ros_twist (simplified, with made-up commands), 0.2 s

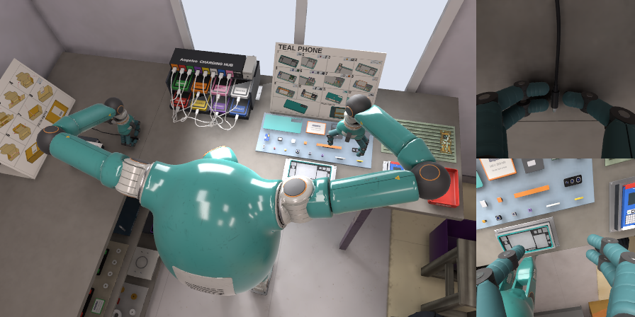R 329 -370 194, -1 0 -100, -19 -98 0, 85, tips 0 -51 146, 12 50 147, -12 50 147. L 343 500 1, -1 -2 -100, 100 -9 -1, 16, tips 0 17 129, 12 -16 130, -12 -16 130. Base. Camera -357 -240 1348, 44 18 -88, 21 -97 -9

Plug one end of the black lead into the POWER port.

right_twist: {linear: {x: 0.000, y: 0.000, z: 0.000}, angular: {x: 0.00, y: 0.00, z: 0.00}}
right_gripper: {position: 0.084}
right_thumb: {thumb_x: 0.000, thumb_y: 0.000, thumb_z: 0.000}
right_index: {index_x: 0.000, index_y: 0.000, index_z: 0.000}
right_middle: {middle_x: 0.000, middle_y: 0.000, middle_z: 0.000}
left_twist: {linear: {x: 0.003, y: -0.003, z: -0.008}, angular: {x: 0.00, y: 0.00, z: 0.00}}
left_gripper: {position: 0.009}
left_thumb: {thumb_x: 0.000, thumb_y: 0.000, thumb_z: 0.007}
left_index: {index_x: 0.000, index_y: 0.001, index_z: 0.004}
left_middle: {middle_x: 0.000, middle_y: 0.001, middle_z: 0.004}
cmd_vel: {linear: {x: 0.000, y: 0.000}, angular: {z: 0.00}}
